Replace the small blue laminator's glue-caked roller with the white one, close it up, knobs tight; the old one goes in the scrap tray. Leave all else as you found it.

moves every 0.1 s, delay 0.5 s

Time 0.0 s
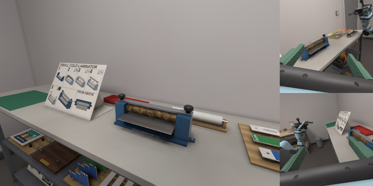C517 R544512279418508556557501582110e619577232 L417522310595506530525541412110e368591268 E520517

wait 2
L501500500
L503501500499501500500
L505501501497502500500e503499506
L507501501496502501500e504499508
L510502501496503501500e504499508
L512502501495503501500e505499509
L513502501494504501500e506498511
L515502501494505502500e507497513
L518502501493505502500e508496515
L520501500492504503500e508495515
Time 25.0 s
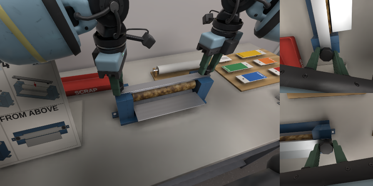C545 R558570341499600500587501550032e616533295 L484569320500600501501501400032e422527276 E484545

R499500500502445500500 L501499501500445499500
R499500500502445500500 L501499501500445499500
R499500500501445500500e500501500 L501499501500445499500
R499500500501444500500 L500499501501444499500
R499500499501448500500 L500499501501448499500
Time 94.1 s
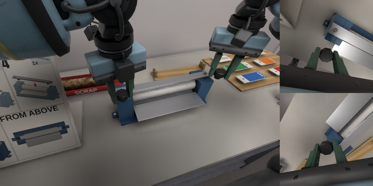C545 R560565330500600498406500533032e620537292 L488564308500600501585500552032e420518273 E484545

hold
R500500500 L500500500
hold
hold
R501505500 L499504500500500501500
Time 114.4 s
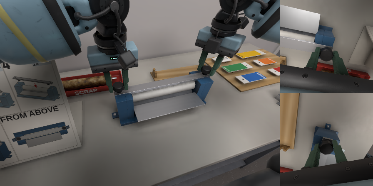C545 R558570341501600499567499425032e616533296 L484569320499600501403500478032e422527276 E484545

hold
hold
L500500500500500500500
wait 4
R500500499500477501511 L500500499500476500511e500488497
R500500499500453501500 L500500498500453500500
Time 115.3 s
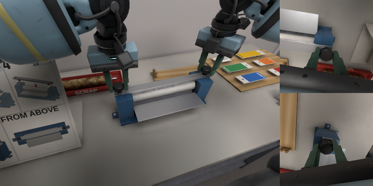C545 R558570341501600499565499424032e616534296 L484569321500600501402500480032e422527276 E484545

R500500499500445501500 L500499498500445500500e501487497
R500500500500445500500 L500500500500444500500
R500500500501445500500 L500500501500445500500
R499500500501445500500e501500499 L500500500500446500500
R500500500500446500500 L500500499501445500500
R500500500500445500500 L500500500501445500500
R500501501500445500500 L500500500500445499500
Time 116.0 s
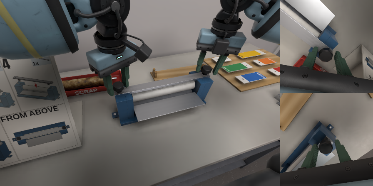C545 R558570341500600499595499469043e616534296 L484569320499600501427500432043e422522275 E484545

R500500501500445500500e499501500 L500500500500445499500
R500500500500446500500 L500500500501446500500
R500500499500447500500 L500500500500447500500
R500500499500447500500 L501500500500447500500
R500500500500446500500e500499500 L500500500500446500500
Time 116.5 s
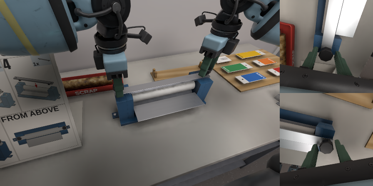C545 R558571341500600500567500574043e616536296 L484569320499600501533501406043e423518274 E484545

R500500500500445500500 L500499500500445500500
R500500500500446500500 L500499500501446500500
R500501500500445500500 L500501500501445500500
R500500501501448500500 L500500500500448500500
R500499501501466500500 L500499500500466500500
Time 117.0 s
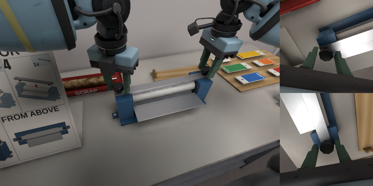C545 R558571341500600499471501596043e615538296 L485570320499600501598501479043e423515273 E484545

R500500500500490500479 L500499500500490500479
R500500500500519500500e501495500 L500500500500519500500
R500500500500542500500 L500500500500542500500
R501500500499553500500 L499500500500553500500
R501500500499556500500 L499500500499556500500e497508503
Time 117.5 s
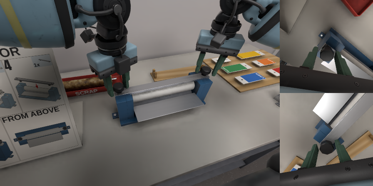C545 R558571341500600500404500529043e615539297 L484570320499600501571500570043e425510271 E484545

R501500500500556500500 L500500500499556500500
R501500500500556500500 L500500500500555501500
R501500500499556500500e501497500 L500500500500555501500
R501500499499555500500 L500500500500555501500
R501500499499555500500 L500500500500555501500
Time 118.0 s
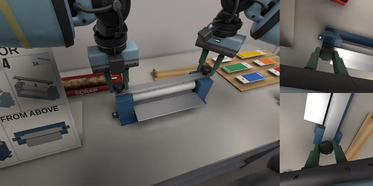C545 R557570341499600499435500576032e616537296 L485569320499600501598500519032e424512271 E484545

R501500499499555500500 L501500500500555501500
R501500499499555500500e501496499 L501500500500555501500e501506502
R501500499499555501500 L501500499500555501500
R501500499499555501500 L501500499500555501500
R501500499499555501500 L501500499500556501500
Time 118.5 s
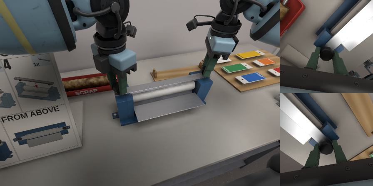C545 R557571341500600500534500594032e616537296 L484569320500600501566501425032e423517273 E484545

R501500499499555501500 L501500499500555501500
R501500499500556501500e501496498 L501500498500555501500
R500500499500555501500 L501500498500555501500e500504501
R500500499500553501500 L501500498499553501500
R500500499500534501500 L501500498499534501500
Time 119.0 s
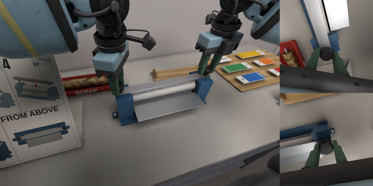C545 R558571341501600500598499518032e616535296 L484569320499600501468501405032e422521274 E484545

L500500498499513501500
R500500499500502501500
hold
R500500499500497501511 L500500498499498501511
R500500499500479501500 L500500498499479501500
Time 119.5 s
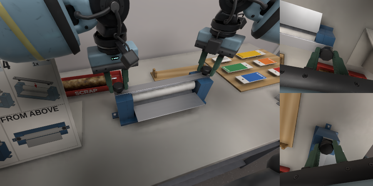C545 R558571341501600499569499427032e616533296 L484569321500600501403500474032e422525275 E484545

R500500499500457501500 L500500498500457500500
R500500500500447501500 L500500499500447500500
R500500500500446500500 L500501500500445500500e501492498
R500500500501445500500 L501500500500445500500
R500500500501444500500e501500499 L500499500500445500500
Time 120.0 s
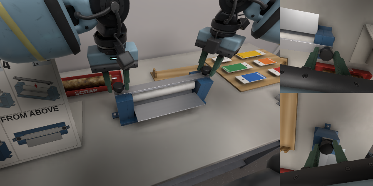C545 R558571341501600499569499428041e616534296 L484569320499600501403500475043e422525275 E484545

R500500500500445500500 L500500500500445500500
R500500500500446500500 L500500500501445500500
R500501500500445500500 L500500500501445500500
R500500500500445500500e500501501 L500500500501445500500
R500500500500445500500 L500500500500445500500
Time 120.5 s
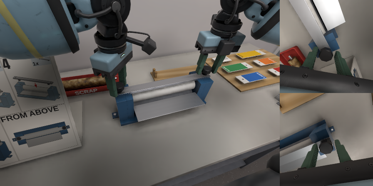C545 R558570341500600499600500509043e616535296 L485569320499600501460500409043e422522275 E484545

R500500500500445500500 L500500500500445499500e501489496
R500500500500444500500e500501501 L500500500501445500500
R500500500500445500500 L500499500500445500500
R500500500501445500500 L500500500500445500500
R500500500500445500500e501499500 L499500500500445500500
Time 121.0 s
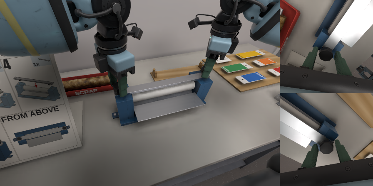C545 R558571341500600499543501590043e616537296 L484569320499600501559502419043e423519274 E484545

R500500500500445500500 L500500500501445500500
R500500500500448500500 L500500500501447500500
R500500500500466500500 L500500500500466500500
R500500500500490500479 L500499500500490500479
R500500500500519500500 L500500501500519500500
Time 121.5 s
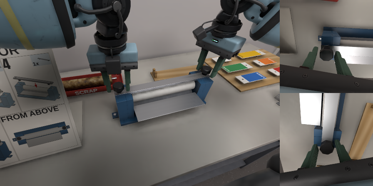C545 R558571341500600500435500576043e616537296 L484569320499600500598501520043e424513272 E484545

R500500500500543500500 L500500500499543500500
R500500500500553500500e500496499 L500500500499553500500e497509503
R500500500500554500500 L500500500500555500500
R500500500500555500500 L500500500500555500500
R501500500499556500500 L500500500500555500500
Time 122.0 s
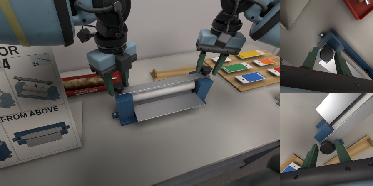C545 R558571341500600499404500529043e615538296 L484569320499600501571500570043e425509271 E484545

R501500499499555500500 L500500500500555500500
R501500499500555500500e501496499 L500500500500555500500e498507502
R501500499499555500500 L500500500500555500500
R501500499499555500500 L500501500500555500500
R501500499499555500500 L500501499499555501500
